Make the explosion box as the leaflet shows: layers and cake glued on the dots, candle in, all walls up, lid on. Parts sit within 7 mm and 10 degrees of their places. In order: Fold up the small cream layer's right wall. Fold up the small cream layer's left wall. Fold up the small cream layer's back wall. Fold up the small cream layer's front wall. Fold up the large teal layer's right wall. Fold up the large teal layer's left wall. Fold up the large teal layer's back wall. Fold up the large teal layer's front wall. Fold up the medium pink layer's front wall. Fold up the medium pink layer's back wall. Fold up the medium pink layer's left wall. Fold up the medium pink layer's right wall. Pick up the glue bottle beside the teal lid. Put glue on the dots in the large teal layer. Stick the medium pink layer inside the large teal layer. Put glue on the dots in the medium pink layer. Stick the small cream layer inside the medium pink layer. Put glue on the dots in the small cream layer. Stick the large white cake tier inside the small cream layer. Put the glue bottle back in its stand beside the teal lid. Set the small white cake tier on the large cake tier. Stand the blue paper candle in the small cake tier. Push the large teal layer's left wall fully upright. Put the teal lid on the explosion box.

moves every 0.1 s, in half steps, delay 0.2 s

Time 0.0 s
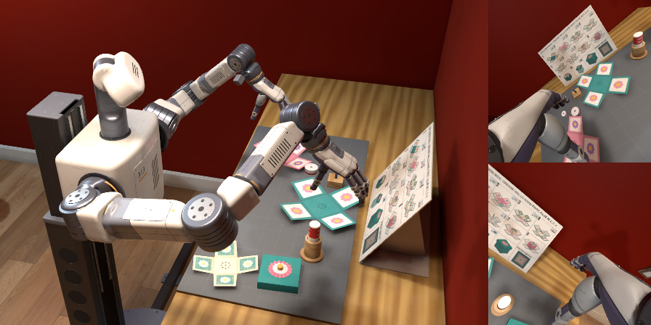C533 R560701523500600500597500475096t515488623i521606624m504606625r487607622l472604602e485683471 L525721647500600500403500525096t515512623i521394624m504394625r487393622l472396602e454725695

hold
Lt507496501i500497499m500499500
Lt537473501i501491496m500491499r500496499
Lt558443487i503475486m500478495r499487495l497496497
Lt551418467i505470479m500461483r496472485l494491493
Lt511412453i505470475m500464479r495469480l490484486
Lt486438463i503484485l491484485
Lt480468481i501495495m501491491r499491492l494492492
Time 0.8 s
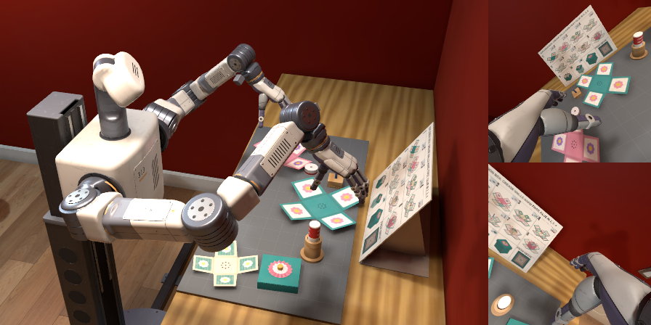C533 R560701523500600500597500475096t515488623i521606624m504606625r487607622l472604602e485683471 L525721647500600500403500525065t580446604i525369610m504362616r485372612l468392600e454725695

Lt489490495i501498498m501499499
Lt494502506i501508507m500530520r501513510l499501500
Lt490511513i502518514m500586517r503561520l502525513
Lt483517516i502527518m501607475r506598492l511566504
Lt476516511m501578444r506587450l516577471
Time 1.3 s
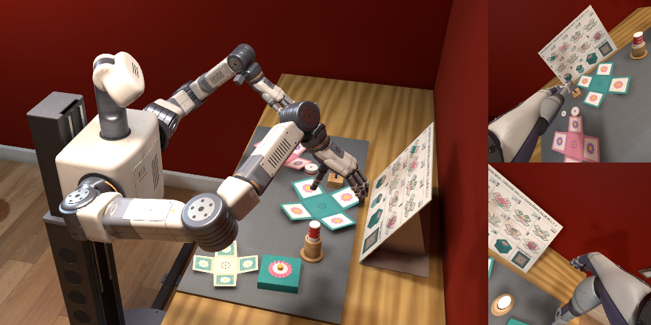C533 R560701523500600500597500475096t515488623i521606624m504606625r487607622l472604602e485683471 L525721647500600500403500525022t558401580i527364605m504365617r483366607l462384593e454725695

Li501512506r504544439l511551452
Lt490507502i500506503l507516461
Lt498504500m500500493l503500486
Lt501503501m500499494r500499497l501499495
Rt507504501i500503499m500501500 Lt500502500l501500498
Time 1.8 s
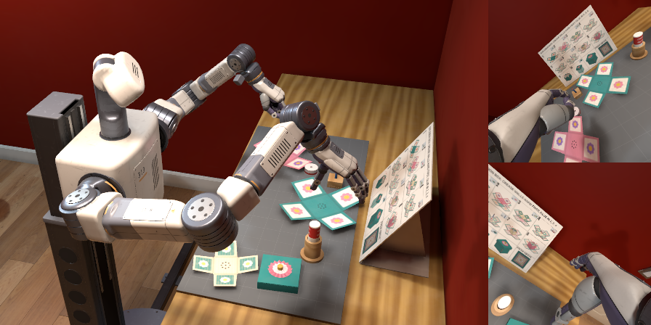C533 R560701523500600500597500475096t515488623i521606624m504606625r487607622l472604602e485683471 L525721647500600500403500525000t532420594i529389621m505461569r490463560l477464559e454725695

Rt537527501i501509496m500509499r500504499 Lt500501500l500500498
Rt558557487i503525486m500522495r499513495l497504497 Ll500500498
Rt551582467i505530479m500539482r497528485l494509493
Rt511588453i505530475m500536479r496531480l490516486
Rt486562463i503516485r496522484l491516485
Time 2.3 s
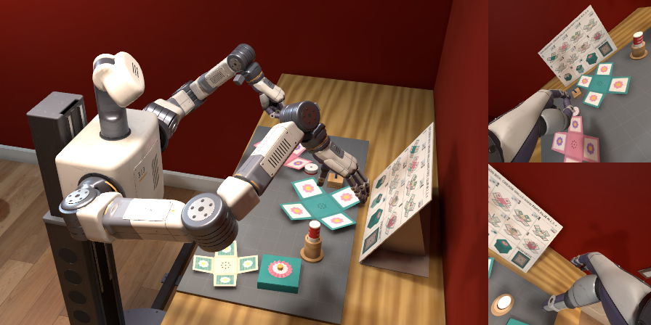C533 R560701523500600500597500475082t564524619i523621617m504622623r487615619l471605602e485683471 L525721647500600500403500525000t533422594i529390622m505460564r490462558l478463555e454725695

Rt480532481i501505495r498509492l494508492
Rt488510495i501502498m501499501
Rt494498506i501492507m501474517r500487510l499499500
Rt490489513i502482514m501418517r503439520l502475513
Rt483483516i502473518m501394476r506402491l511434504
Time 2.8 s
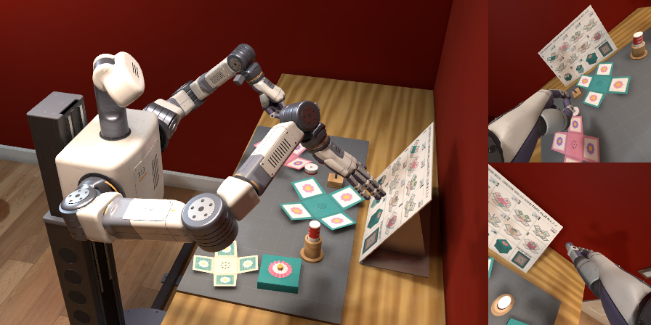C533 R560701523500600500597500475029t560601577i527640601m504650605r483642601l462617592e485683471 L525721647500600500403500525000t533422594i529390622m505460564r490462558l478463555e454725695

Rt478484511m501421445r507414450l516423471
Rt484488506i501488506m501468445r503457439l512448452
Rt491493502i500494503l507485459
Rt497498499m500500492
Rt499498500m500500497r500500498l501502496
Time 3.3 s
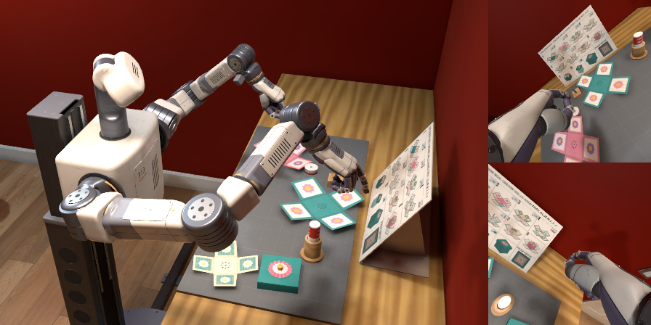C533 R560701523500600500597500475000t535581594i529612620m506540569r490537564l477536565e485683471 L525721647500600500403500525000t533422594i529390622m505460564r490462558l478463555e454725695

R500496500r500500499l501500498 L500496500
R500488500l500500498e500488500 L500488500e500488500
R500478500e500476500 L500478500e500476500
R500466500e500466500 L500466500e500466500
R500458500e500460500 L500456500e503458500
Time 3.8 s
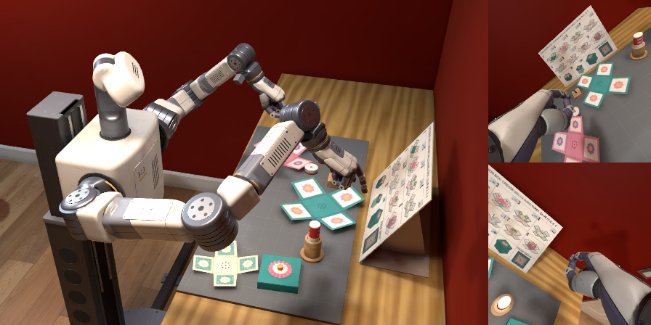C533 R560699523500600500597500475000t533578594i529610622m506540564r490538558l478537555e485681471 L525719647500600500403500525000t533422594i529390622m505460564r490462558l478463555e454723695

R500446500e500452503 L500446500e503450500
R500448500e500450503 L500448500e501450502
R500454500e500454500 L500454500e500456500
R500456500e500456500 L500456500e500456500
R500454500e500456500 L500456500e500456500
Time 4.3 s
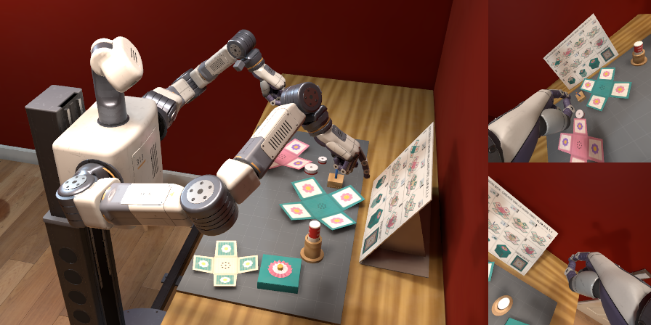C533 R560687523500600500597500475000t533578595i529610622m506540564r490538558l478537554e485669471 L525707647500600500403500525000t533422594i529390622m505460564r490462558l478463555e455711695

R500458500e500458500 L500458500e500458500
R500458500e500458500 L500458500e500458500
R500460500e500458500 L500460500e500458500
R500460500e499460498 L500460500e500460500
R500462500e499462498 L500462500e499462498
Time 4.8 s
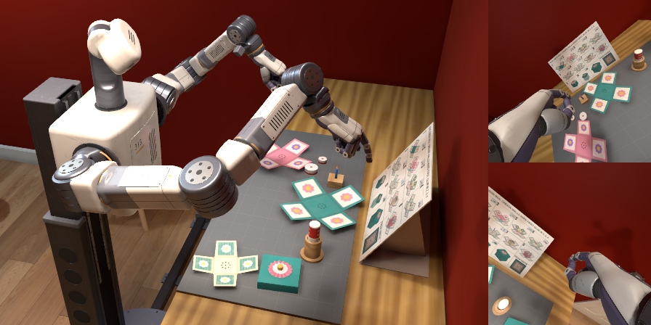C533 R560676523500600500597500475000t533578595i529610622m506540564r490538558l478537554e485658471 L525695647500600500403500525000t533422594i529390622m505460564r490462558l478463555e455700695

R500458500e500458500 L500458500e500458500
R500458500e500458500 L500458500e500458500
R500460500e500460500 L500460500e500460500
R500460500e500460500 L500460500e500460500
R500460500e500460500 L500458500e500460500
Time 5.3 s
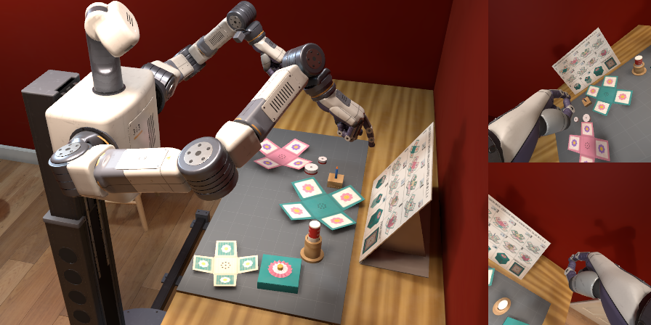C533 R560665523500600500597500475000t533578595i529610622m506540564r490538558l478537554e485647471 L525685647500600500403500525000t533422594i529390622m505460564r490462558l478463555e455689695

R500458500e500458500 L500458500e500458500
R500460500e500460500 L500460500e497460500
R500464500e500462497 L500464500e497462500
R500472500e500466494 L500472500e494470500
R500484500 L500484500e496482498
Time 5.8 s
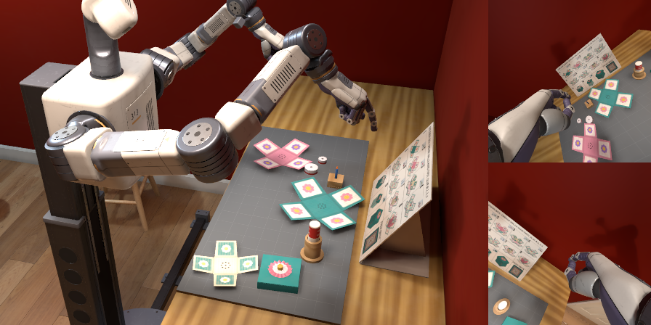C533 R560655523500600500597500475000t533578595i529610622m506540564r490538558l478537554e485637471 L525674647500600500403500525000t533422594i529390622m505460564r490462558l478463555e455679695

R500494500
hold
hold
hold
hold
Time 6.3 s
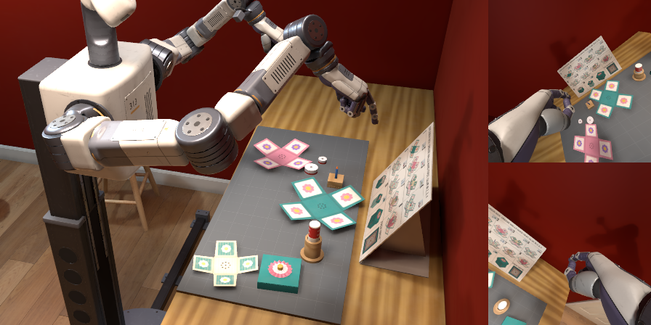C533 R560652523500600500597500475000t533578595i529610622m506540564r490538558l478537554e485634471 L525672647500600500403500525000t533422594i529390622m505460564r490462558l478463555e454677694

hold
R500502500501500502500
R500512506507500502500
R499528514514498504500
R496544522522498507500e500528484
R489560530532500512500e499536480
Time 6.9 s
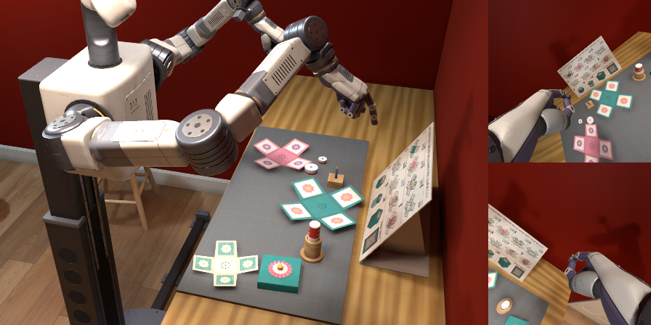C533 R560654525499600505597502475000t533578595i529610622m506540564r490538558l478537554e485636470 L525671647500600500403500525000t533422594i529390622m505460564r490462558l478463555e454676694

R483570539541502517500e496546474
R475578548551502522500e496560471
R463582556560506527500e490568464
R452584560567510535500e486580462
R443578563574516542500e479584460
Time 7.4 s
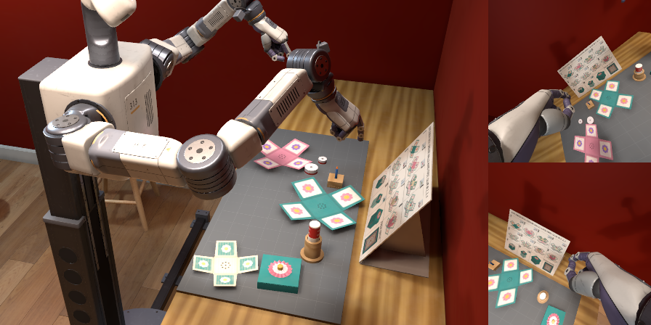C533 R554672537484589542594527479000t533578595i529610622m506540564r490538558l478537554e484649463 L525671647500600500403500525000t533422594i529390622m505460564r490462558l478463555e454676694

R436566561579522551500e472592461
R431558557582528561500e462598459
R428542549584532570500e453594458
R431534536586538581500e442598458
R436524521586542593500e432600461
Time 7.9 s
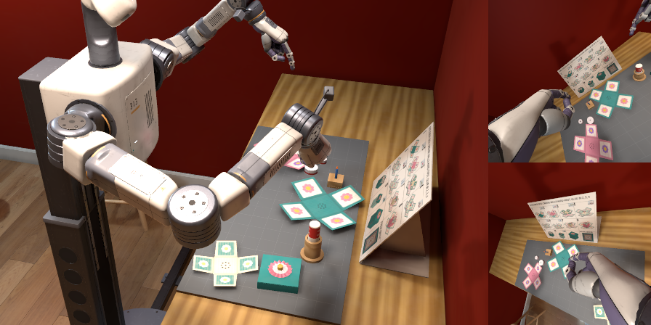C533 R537686554470528591566575498000t533578595i529610622m506540564r490538558l478537554e476672454 L525672647500600500403500525000t533422594i529390622m505460564r490462558l478463555e454677694

R447520503582546601500e422596465
R458524489580548611500e412590465
R468536472578548618500e406580468
R473552457576548624500e400572470
R474570449570546627500e395560474
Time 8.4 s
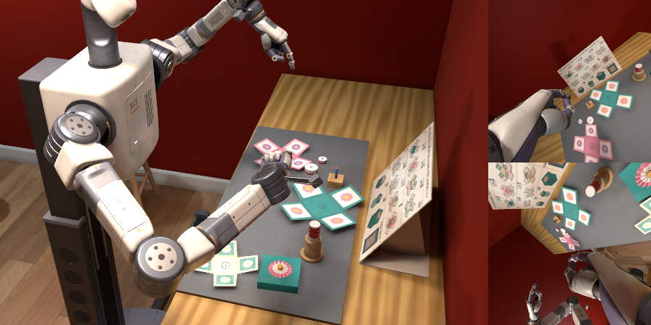C533 R526690555524453585494586550000t533578595i529610622m506540564r490538558l478537554e456695444 L525671647500600500403500525000t533422594i529390622m505460564r490462558l478463555e454677694

R468588445567546630500
R457604445562544629500
R443618449556542626500
R427626455551540626500
R412624463545538619500
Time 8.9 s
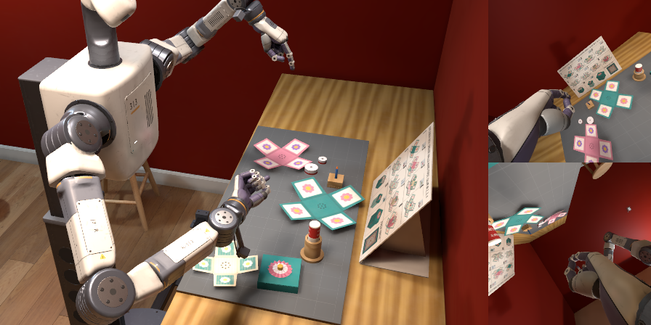C533 R519715539593490536465510593000t533578595i529610622m506540564r490538558l478537554e429706439 L525671647500600500403500525000t533422594i529390622m505460564r490462558l478463555e454677694

R396618469540538613500
R385606478534534606500
R376592486528530600500
R377578493522528589500e441488490
R383562496518526579500e445490495
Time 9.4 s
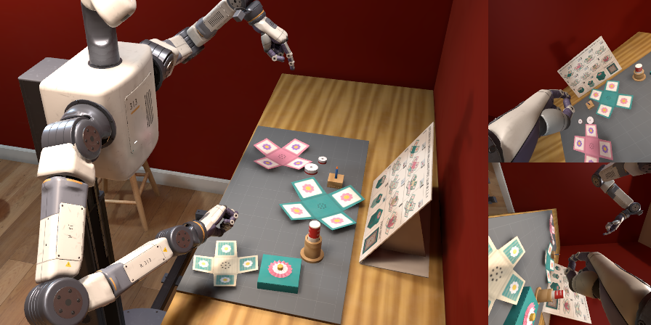C533 R491747531570569519513462592000t533578595i529610622m506540564r490538558l478537554e409705435 L525671647500600500403500525000t533422594i529390622m505460564r490462558l478463555e454677694

R392546498515520569500e458486494
R406532499511516559500
R423522500507512547500
R443514502505510536500
R466506500503506521500
